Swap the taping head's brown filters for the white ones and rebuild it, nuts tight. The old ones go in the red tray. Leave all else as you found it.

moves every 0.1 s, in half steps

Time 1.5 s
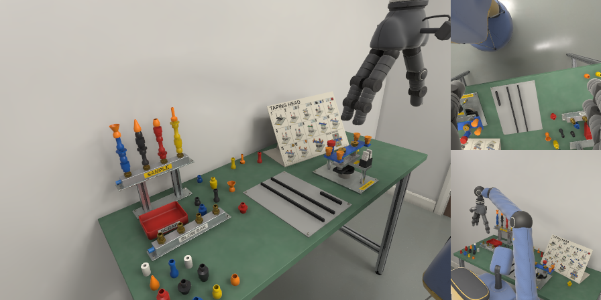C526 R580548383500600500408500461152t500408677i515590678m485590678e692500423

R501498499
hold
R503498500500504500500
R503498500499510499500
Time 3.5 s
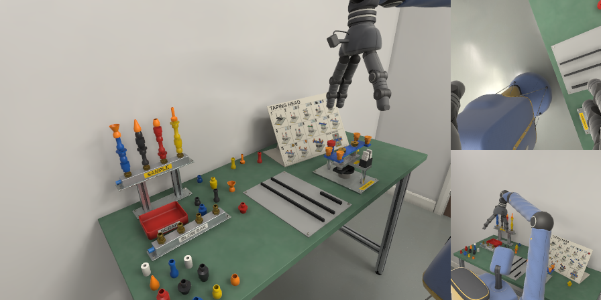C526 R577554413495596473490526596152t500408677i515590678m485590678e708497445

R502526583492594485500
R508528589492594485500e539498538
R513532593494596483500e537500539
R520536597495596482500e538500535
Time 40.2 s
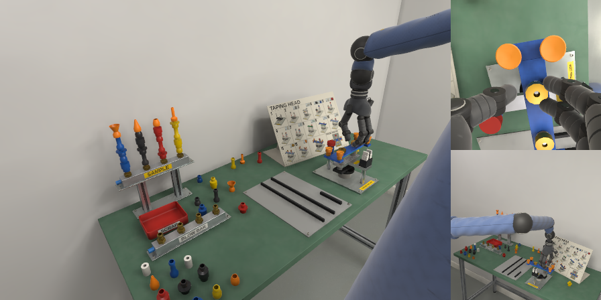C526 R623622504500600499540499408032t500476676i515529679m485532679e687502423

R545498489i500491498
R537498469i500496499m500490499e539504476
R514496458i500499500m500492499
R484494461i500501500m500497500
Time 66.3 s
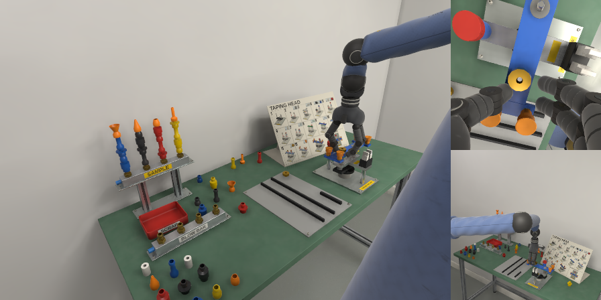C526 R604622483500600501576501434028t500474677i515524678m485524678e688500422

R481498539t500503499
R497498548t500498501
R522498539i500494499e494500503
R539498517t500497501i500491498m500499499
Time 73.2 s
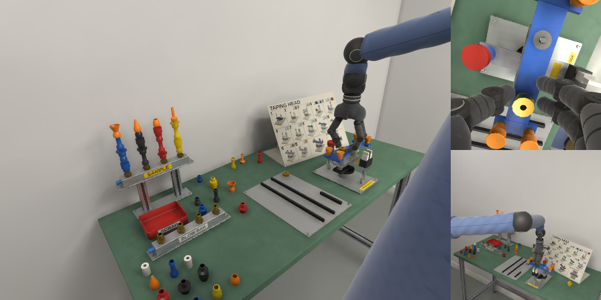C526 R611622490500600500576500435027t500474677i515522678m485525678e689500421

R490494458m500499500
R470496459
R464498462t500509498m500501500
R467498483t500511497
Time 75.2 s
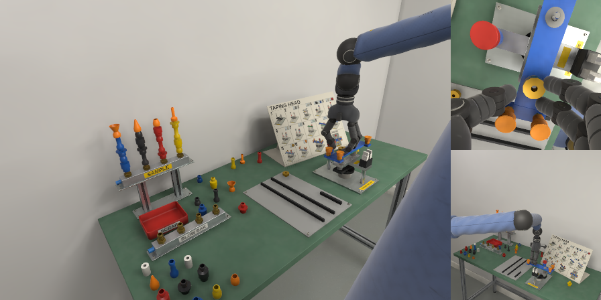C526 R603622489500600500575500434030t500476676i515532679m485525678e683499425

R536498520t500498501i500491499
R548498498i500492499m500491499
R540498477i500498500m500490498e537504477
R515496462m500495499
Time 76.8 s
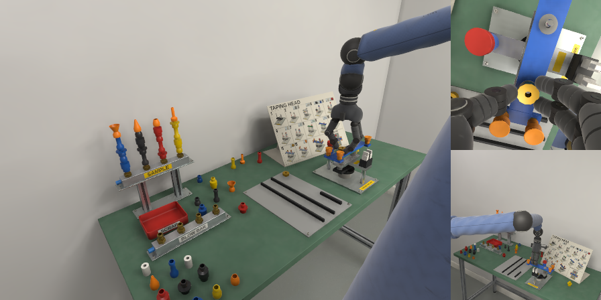C526 R606622488500600500576500435021t500478676i515521678m485521678e686499423

Rt500504499i500496499m500498499
Rt500506498i500495498m500496498
Rt500504499i500497499m500498499
R497494497t500504499i500497499
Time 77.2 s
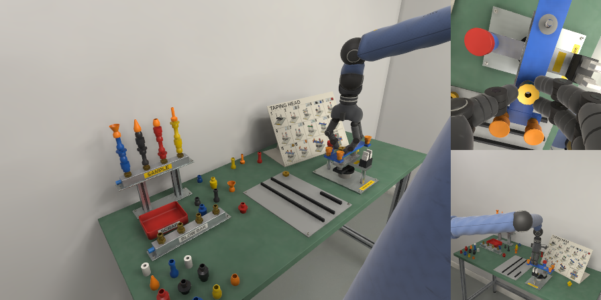C526 R606622488500600500576500435019t500479676i515520678m485521678e686499423

R497474497m500497499
R491456498t500505498i500496499m500496499
R474454496
R452464497t500506498
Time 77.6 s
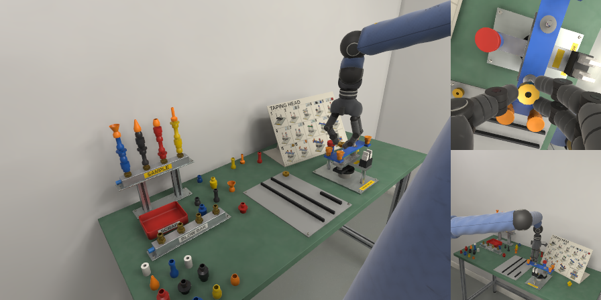C526 R603616488499600500576501435019t500479676i515520678m485521678e686497423

R425480499e440482530
R405492500i500495499m500495499
R398498499
R404502496i500495498
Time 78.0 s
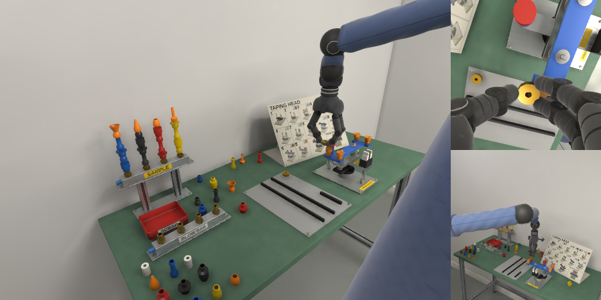C526 R585614488500600500576500435018t500479676i515520678m485521678e671493430

R422514497
R440528497i500495498e445514525
R457554496t500506498m500495498
R467574497t500507498i500495498m500494498
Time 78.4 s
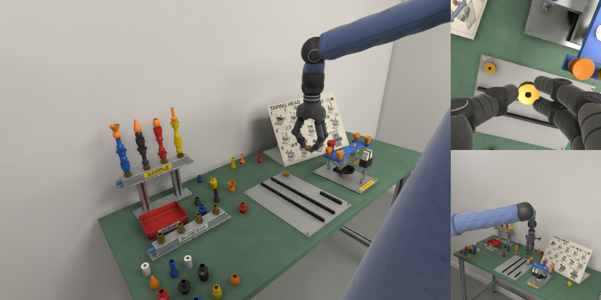C526 R571621488500600500576500435018t500479676i515520678m485520678e659496435

R473592497
R474598498e466556523
R476596497e461556522
R477588495e464554519
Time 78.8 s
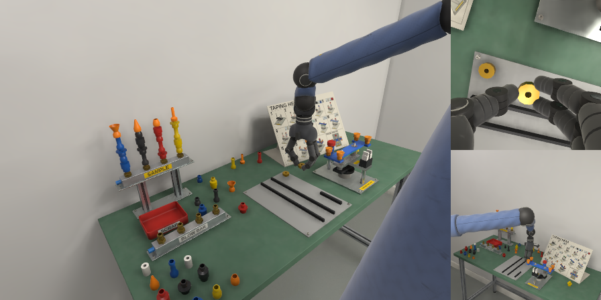C526 R566642488500600499576499435018t500479676i515520678m485520678e651506440

R483574495
R489556498
R497538497
R497524497
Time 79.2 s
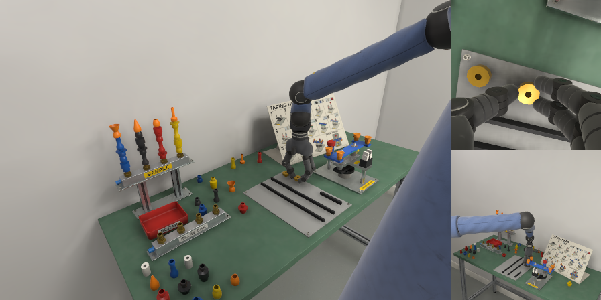C526 R563655488500600500576500435018t500479676i515520678m485520678e647514442

R500510497
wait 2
Rt500505498i500496499m500496499
R499498499t500502500i500499500m500499500
Rt500499500i500501500m500501500
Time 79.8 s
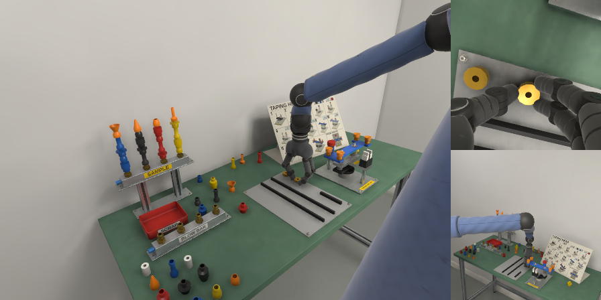C526 R563657488499600500576500435018t500479676i515520678m485521678e647515442

R500492497t500498500i500502500m500502500
R500474497t500496500i500503500m500503500
R500452497501502499500t500496500i500504500m500504500
R503424497501504499500t500490500i500510500m500509500
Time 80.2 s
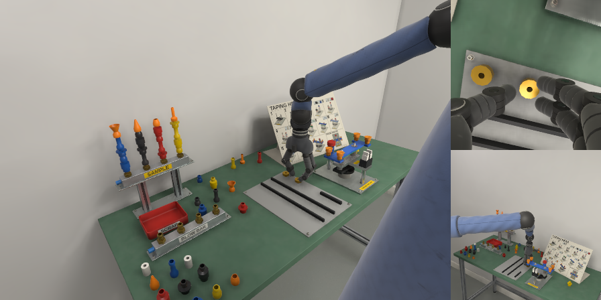C526 R563652488500600501575501434025t500476676i515523678m485524678e648513442

R504408496500506500500i500508500e515454489
R508396500500508500500
R513394498499508499500
R514394499499506499500i500501500
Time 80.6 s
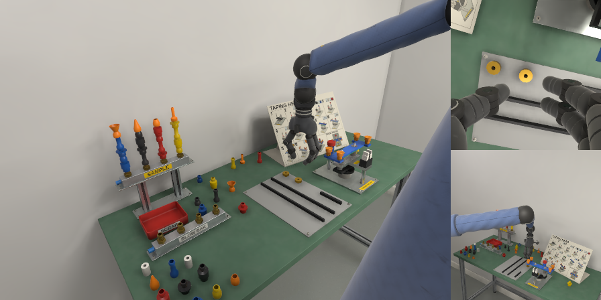C526 R566629488500600501571501430041t500467676i515531678m485531678e654502438

R518398501499506499500e522452482
R523410499499506499500
R531426501499506499500
R547450505499506499500
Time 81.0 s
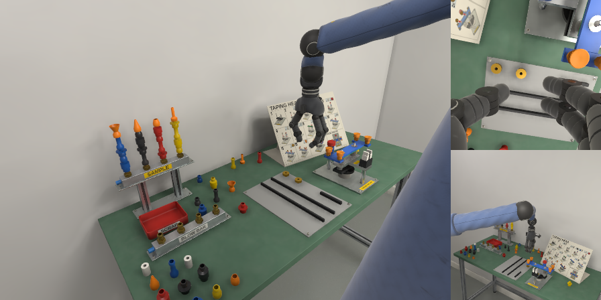C526 R570613489500600501569501427041t500467676i515531678m485531678e660493434

R564472507500506500500
R584488506500506500500
R598494508499506499500e561506475
R602498509499506499500e564508472
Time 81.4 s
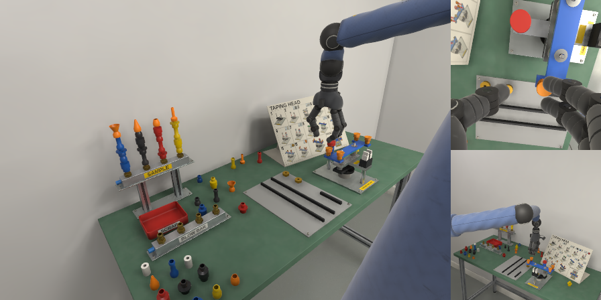C526 R591609491499600500565500424041t500467676i515531678m485531678e673493428

R601502508501508499500e565514470
R598510508501508499500e561520472
R592520508500506500500e551524476
R570536507499506499500
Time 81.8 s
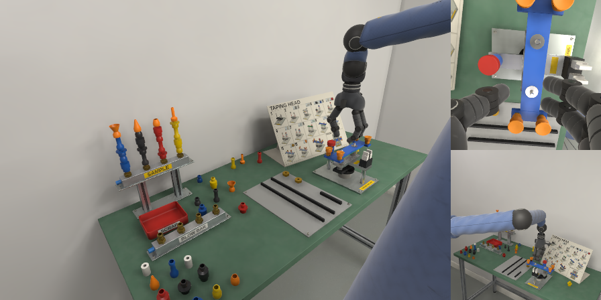C526 R611613494499600500561501421041t500467676i515531678m485531678e687496422

R543548504501506499500
R520554499
R506552497
R498544496
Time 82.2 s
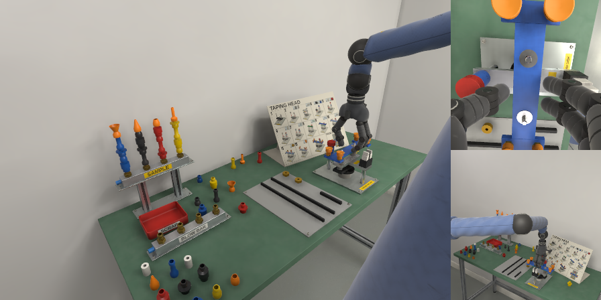C526 R615625494500600500559500420041t500467676i515531678m485531678e690502421

R498534496
R500520497500500500500
hold
hold
hold
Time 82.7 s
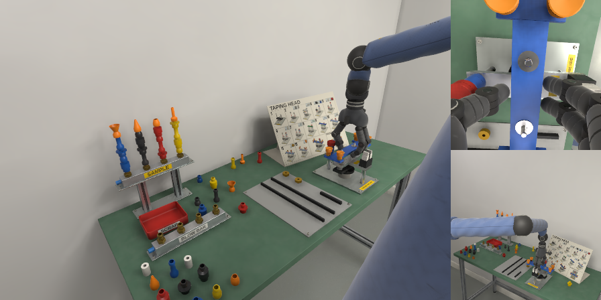C526 R615629494500600500559500420041t500467676i515531678m485531678e689504422

Rt500505500i500495500m500495500
hold
Rm500495500
Rt500501500i500499500m500499500
Rt500507497i500494498m500495498
Rt500515495i500489496m500489496
Rt500519493i500485495m500485495
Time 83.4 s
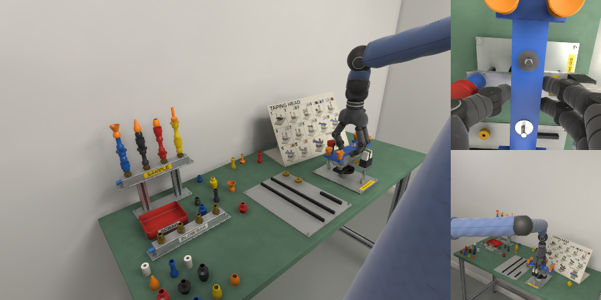C526 R615629494500600500559500420033t500472676i515527678m485528678e689504422

hold
R498486496t500518494
R498472496
R498460496e501484496
